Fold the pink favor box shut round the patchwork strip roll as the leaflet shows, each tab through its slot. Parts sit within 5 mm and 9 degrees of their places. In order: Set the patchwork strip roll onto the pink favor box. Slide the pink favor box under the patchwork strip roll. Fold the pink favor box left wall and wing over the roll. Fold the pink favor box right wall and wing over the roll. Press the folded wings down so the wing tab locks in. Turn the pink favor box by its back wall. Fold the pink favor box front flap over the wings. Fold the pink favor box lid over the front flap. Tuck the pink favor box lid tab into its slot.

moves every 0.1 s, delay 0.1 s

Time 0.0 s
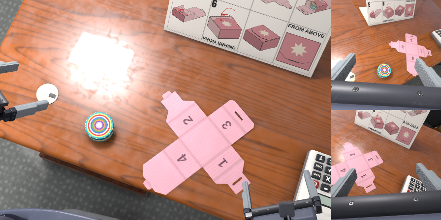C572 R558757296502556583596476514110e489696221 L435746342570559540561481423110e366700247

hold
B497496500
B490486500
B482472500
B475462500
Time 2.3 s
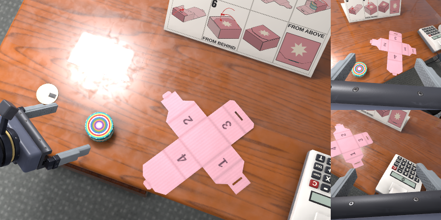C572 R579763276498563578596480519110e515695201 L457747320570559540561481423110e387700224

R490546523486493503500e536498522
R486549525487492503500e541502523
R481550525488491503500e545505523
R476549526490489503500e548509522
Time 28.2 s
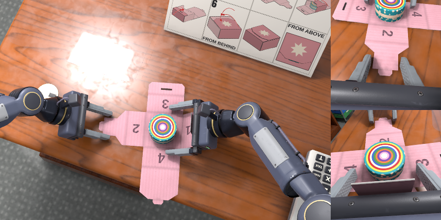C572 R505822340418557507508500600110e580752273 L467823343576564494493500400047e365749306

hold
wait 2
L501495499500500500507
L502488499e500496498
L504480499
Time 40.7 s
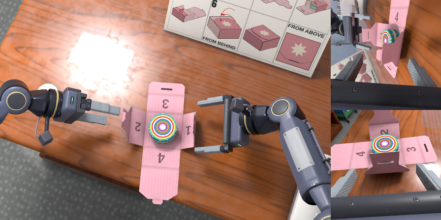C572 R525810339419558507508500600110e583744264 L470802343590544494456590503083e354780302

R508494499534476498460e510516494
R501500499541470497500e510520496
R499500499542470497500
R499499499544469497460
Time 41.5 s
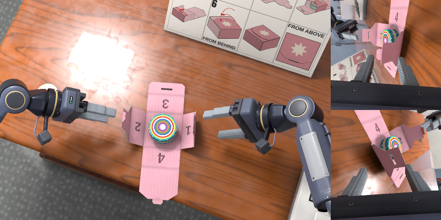C572 R531806338418557506447421531065e590757258 L470802343590544493456590503043e354781301

R494511500508494496500
R493514500501499495500
R494514500500500495500
R496507499
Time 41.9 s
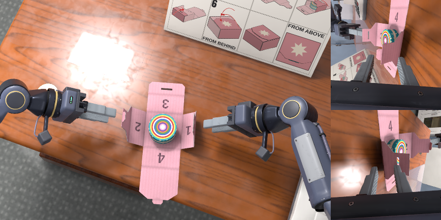C572 R529810339421561506439421504028e590759259 L470802343590544493456590503043e354781301

hold
hold
hold
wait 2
R500501499500500496500 L499512499500500503500
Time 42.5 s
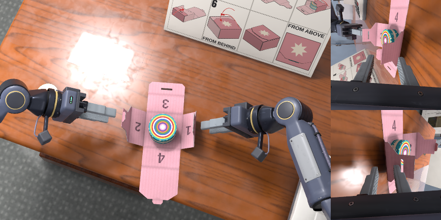C572 R528812339422563506437422505028e590759260 L470802343590544493456590503043e354781301

R500502499499500493500 L498524499500501507500
R499502499499500492500 L498530500501501508500
R498502499500500491500e495490504 L500527499501500508500
R495500499499500488500 L506514498501500507500
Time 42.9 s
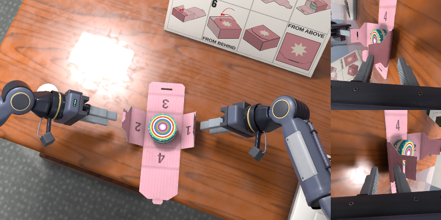C572 R528813339427568505433426505028e588755261 L470809343587550493451587504043e355779303

R490498500499500486500 L513499498501500506500
R485496501499500489500 L517491498501500507500
R481495500500501493500 L517490498501500509500e520472516
R478497500500500497500 L518490498501500510500
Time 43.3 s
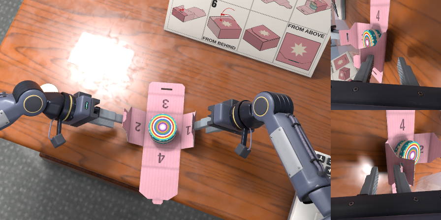C572 R525813339441580504420440506028e584747264 L474813343580559493441581505043e360772307

R477500501 L518492497501499511500
R478503501500500502500 L519495498501499512500
R482504501501500504500 L519497498501500512500
R488506500501500508500 L517499498501500511500
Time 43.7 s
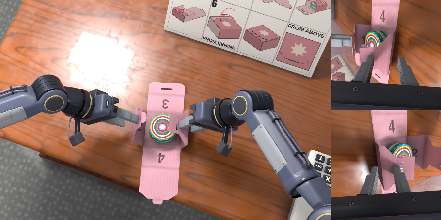C572 R515813340442581504419442506028e580745268 L482810342570572495429570505043e371757314

R492507500501500510500 L515501498501500511500
R497505499 L512504498501500509500
R499502499500500502500 L510506498501500506500
L505506498
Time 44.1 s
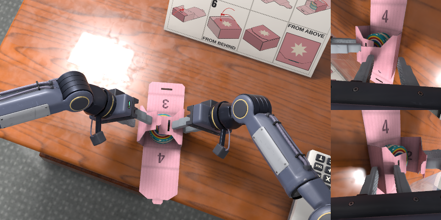C572 R512815340434575505425434506028e583751268 L489810342558582495419558506043e383748318

L503506499
hold
hold
hold
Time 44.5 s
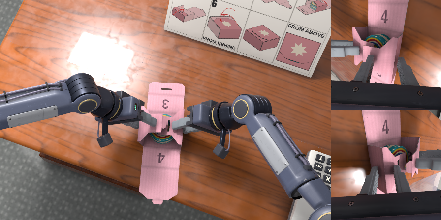C572 R511816340433575505426433506028e583751268 L491813342556583496417556506043e386748319

L503502499500500498500e499509503
L506505498500500497500
L505506498
L502504499
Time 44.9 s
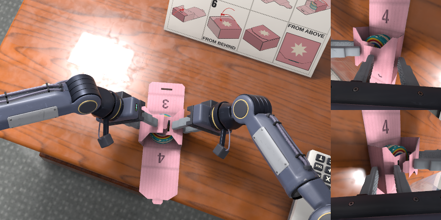C572 R511816340434575505426433506028e583751268 L492814342557582496418557506043e386751320

L501502499500500502500
L501501499500500505500
L503499499501500508500
L504498499501500510500
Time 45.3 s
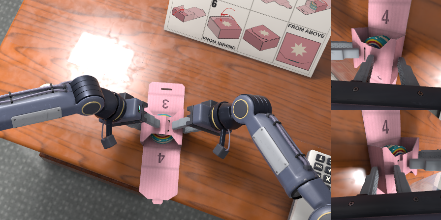C572 R511816340434575505426433506028e583751268 L493815341555583495417555506043e388750320

L504497499501500510500
L503498499501500508500
L501500499501500505500
L500502499
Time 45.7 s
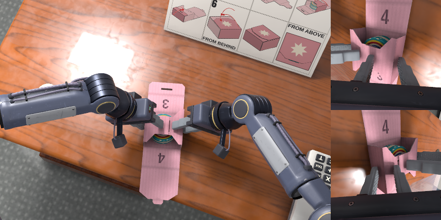C572 R512816340434575505426433506028e583751268 L495815341543590497410544507043e396744321

L499502499500500501500
L499502499
hold
hold
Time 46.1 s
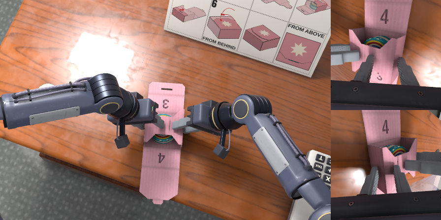C572 R512816340434575505426433506028e583751268 L495815341541591497409542507043e398743321

R510487498 L497496499500500500508
R519477498498503501540e505493488 L494490499
R515482498486517501540e500489493 L491482499
R506493499472531502540 L486479501500500500540
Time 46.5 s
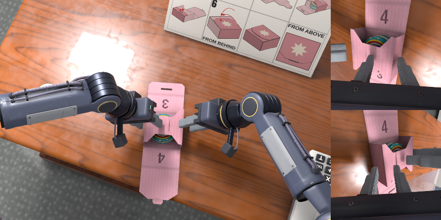C572 R517810339433574506427433512028e584749266 L493812341541591497409542507043e396742320

R500498499466537503540 L471485502500500500540e476496490
R500499499465539503540 L459494503498497500540e468498487
R499500499465539503540 L470499502491480501540e480493488
R499500500465539502540 L489499500483463502500e498487491
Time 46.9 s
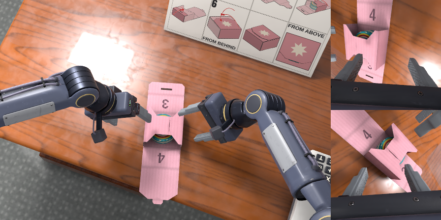C572 R517809339433574505454454576068e580741265 L481808343541591497409542501091e387740316

R501500500465539502537 L500499499479454502500e508484494
R500499499467539503500 L500499499478451502500
R499498496480531503500 L499499499478452502500
R499499492494523501500 L500500499479453501500e509485494
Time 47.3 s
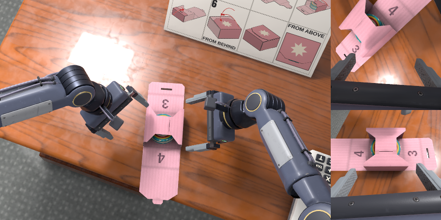C572 R517809339433574507508498600110e575734266 L480808342541591497432528432110e388733312

R500499489500520500500 L500499499479453501500
R500499486501519500500 L499500500479456501500
R500499485501519501500 L499502503485477496500
R499499485501519501500 L499505507493500489500e482527511
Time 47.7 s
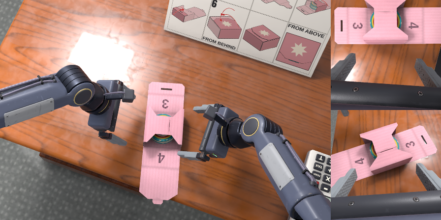C572 R517809334438574525537499593110e574726257 L480808343542590495487501401110e392726309

R498500485500518500500 L496508512496510486500e475542516
R497500484500519500500 L494510514496512485500
R496500486501519500500 L495511514497512485500
R495501486501519500500 L495511514497512485500
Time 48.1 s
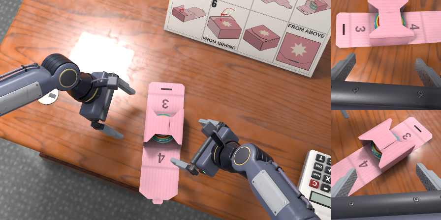C572 R516809328447573543562499578110e572718248 L478812348558579482474498403110e383740314

R492502488501518501500 L496507511496511485500
R489503490501518501500 L497504507496511486500
R487504493500519500500 L499502502498507492500
R487504496500519500500
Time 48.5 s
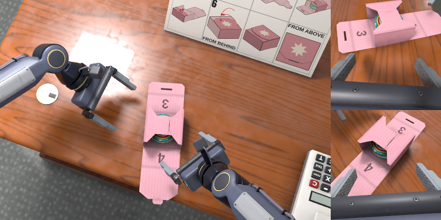C572 R513811324460572556581499559110e567713244 L477815352569565468459500409110e379759319

R486504497501519501500
R487505498501519501500
R486505499501519500500e476496526
R486504499501519500500e474498528
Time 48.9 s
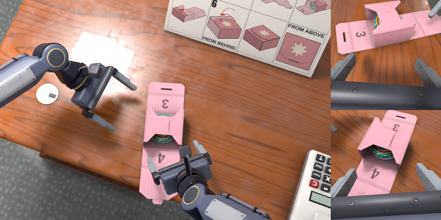C572 R507813323477572566595500533110e558709252 L477815352569564468458500409110e380760320

R487504499500519500500e476502529 L499499499500500499500
R488505498500519500500e477505530
R490503498501518500500
R494502498501518500500
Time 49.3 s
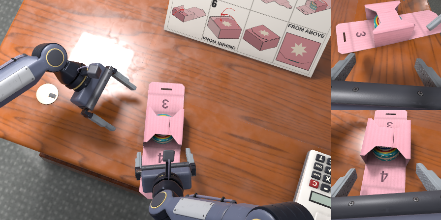C572 R501815323496571570600500505110e548710264 L477815352570564468458500409110e379761320

R498501499500511500500
R499500499500504500500
hold
hold
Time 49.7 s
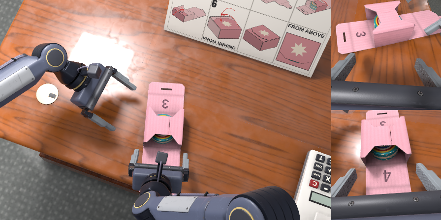C572 R500815323506571570600500491110e542711270 L477815352570564468458500409110e379761320

R500507503
R501515507
R501519507
R500517503
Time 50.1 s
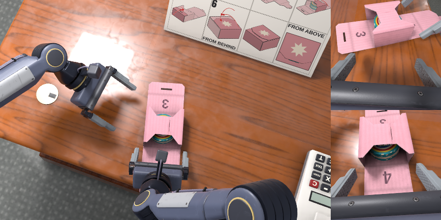C572 R500820325506571570600500491110e542714274 L477815352570564468458500409110e379761320

R499510500
hold
hold
R501501499500500500473
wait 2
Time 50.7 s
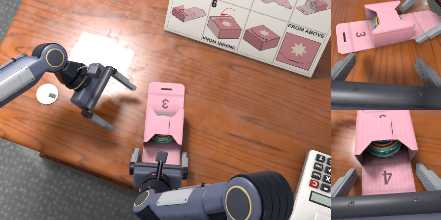C572 R500823325506570571600500492110e541718278 L477815352570564468458500409110e379761320

hold
hold
hold
hold
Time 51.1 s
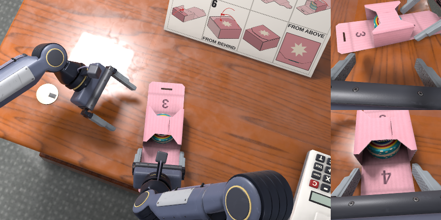C572 R500823325506570571600500491095e541718279 L477815352570564468458500409110e379761320

hold
R501499500499498500500
R503497500499496500500
R504497499500494500500
R504498499501492500500
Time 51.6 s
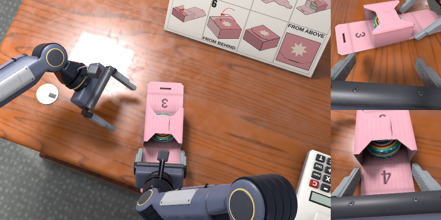C572 R501823326503571570600500495095e543717277 L477815352570564468458500409110e379761320

R504499499500491500500
R505499499500492500500
R505499499500492500500
R505499500500491500500
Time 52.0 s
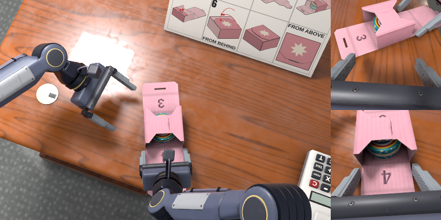C572 R503823325495571570600500508095e548716273 L477815352570564468458500409110e379761320

R505499500500491500500
R504499500501492501500
R504499500501492501500
R504499500500491500500
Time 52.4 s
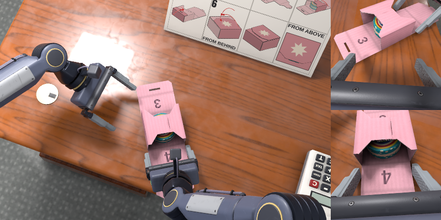C572 R504822326485571569598500520095e554716269 L477815352570564468458500409110e379761320

R504499500500491500500
R504500500500492500500
R505499501500492500500
R505499501500491500500
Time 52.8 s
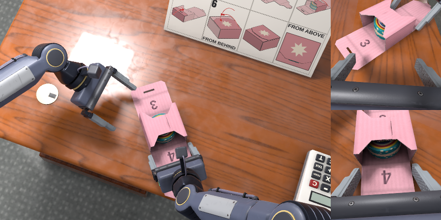C572 R506823326478571567595500531095e559717265 L477815352570564468458500409110e379761320

R504499501500491500500
R504499501500492500500
R504499501500492500500
R504500501501491500500
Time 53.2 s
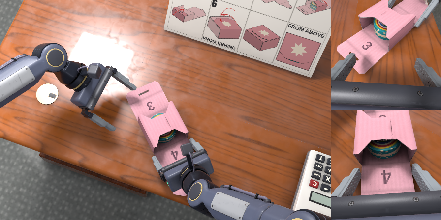C572 R508822327469571563589500545095e563718261 L477815352570564468458500409110e379761320

R504500501501492501500
R504499502500492501500
R503499502500491500500
R503499502500491500500
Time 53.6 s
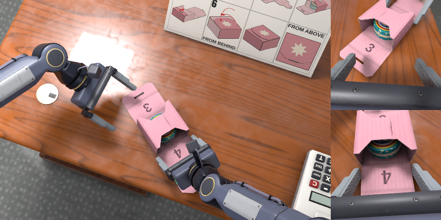C572 R510822328460571558583500556095e569721258 L477815352570564468458500409110e379761320

R504499502500492500500
R504499502500492500500
R503499502500492500500
R503499502501492500500
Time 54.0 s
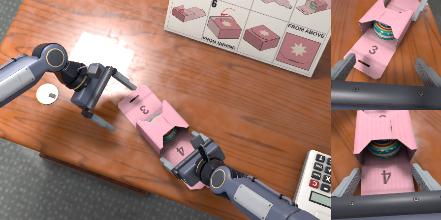C572 R511822329453571553575500566095e574725256 L477815352570564468458500409110e379761320

R503499502500491500500
R503500502500491500500
R503500503500492500500
R503499503500492500500
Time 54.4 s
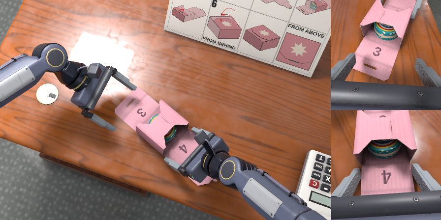C572 R513823330447571546566500575095e578729255 L477815352570564468458500409110e379761320

R502499503500492500500e510514500
R502499503500492500500
R503500503500492501500
R502499503501491501500
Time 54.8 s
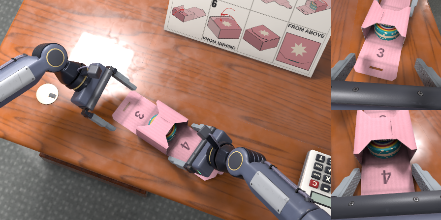C572 R514822332442571539556500583095e582734255 L477815352570564468458500409110e379761320

R502499503501491500500
R502499502500492500500
R501501502500494500500
R501503502500495500515
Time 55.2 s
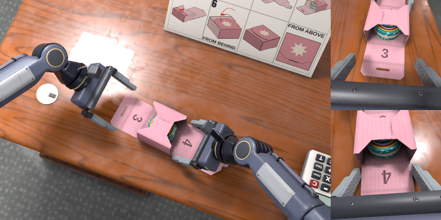C572 R515822333437571533546500589095e584739256 L477815352570564468458500409110e379761320

R500502501
L500499500
hold
hold
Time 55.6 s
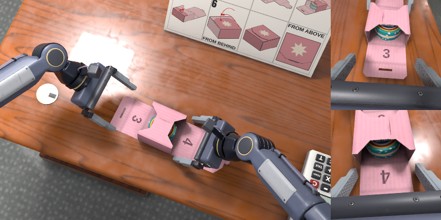C572 R515823334436571530542500591109e585741257 L477815352570564468458500409110e379761320

hold
hold
hold
R499486498 L499503499
R499471498 L499506499
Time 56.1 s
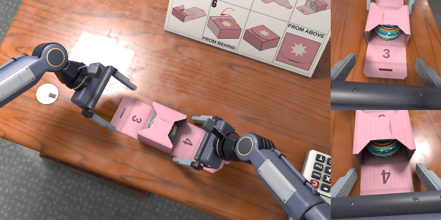C572 R515823334436571530542500591110e585741257 L477815352570564468458500409110e379761320

R499463499 L498509498
R497466500500500501476 L498511498
R488478506502500504500 L498513499
R479493510504500508500 L499512499e500511502
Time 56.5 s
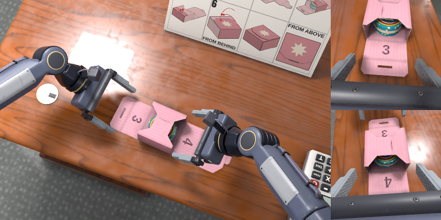C572 R514809334435570530542500591110e582733253 L476819352570564467458500409110e379763320

R478506511505500511500 L499510500
R484511508505501510500 L500506499
R492507504504501506500 L500503499
R497502500 L500501499
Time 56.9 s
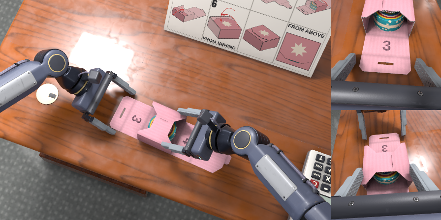C572 R506811339426558534543500590086e585742257 L476823352570564468458500409110e379766320

L500501499
L500501499500501501473
hold
hold
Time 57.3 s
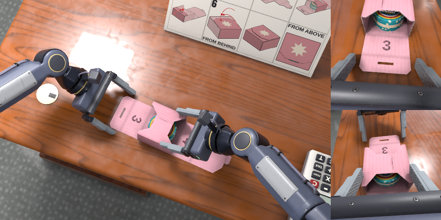C572 R506811339426557535543500590086e586744257 L476823352570564468458500409109e379766320

hold
hold
hold
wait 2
L500496497
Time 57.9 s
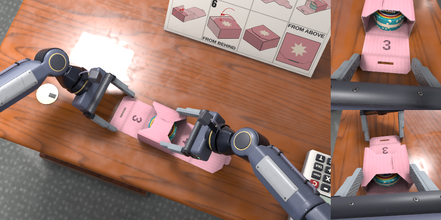C572 R506811339426557535543501590086e586744257 L476823353569564467457500410095e379766320

L501491497
L503485497502500503500
L505483496503500507500
L506482496504500510500
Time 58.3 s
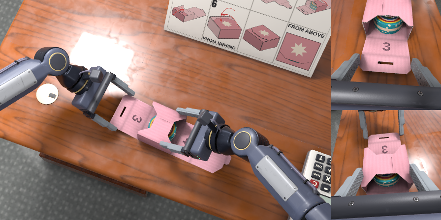C572 R506811339426557535543501590086e586744257 L476820352568566469458500409095e379762320

L508483495505501511500
L509484495506501512500
L509486495506500512500e520475499
L508489495505500510500
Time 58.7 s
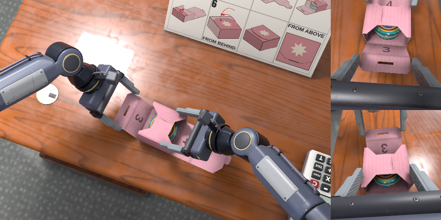C572 R506811339426557535543501590086e586744257 L480813350554580475458500409095e386749319

L506493497503500507515
L501498499500501501500
L496502501497500495500
L492507502495500491500
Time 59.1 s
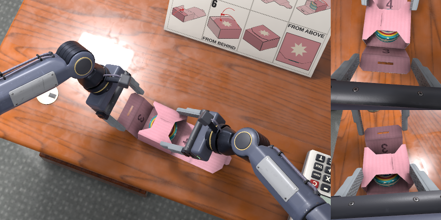C572 R506811339426557535543501590086e586744257 L482811350549584477458500409103e391743319

L490510503495500488500
L491512503494500487500
L489513504494500487500
L479518510495500489500
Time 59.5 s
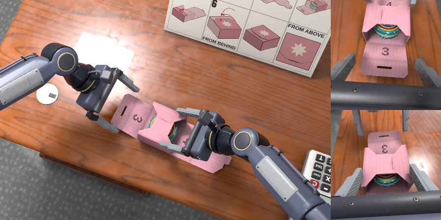C572 R506811339426557535543500590086e586744257 L478815351562572471458500409110e383753320

L469521514496500492500e481536498
L477514510498500495500e488523498
L491505503499500498500
hold
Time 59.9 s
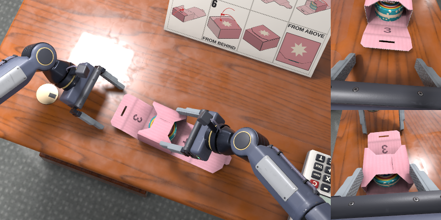C572 R506811339426557535543500590086e586744257 L468822356570564467458500409110e376766319

L500499499500500500467
hold
hold
hold
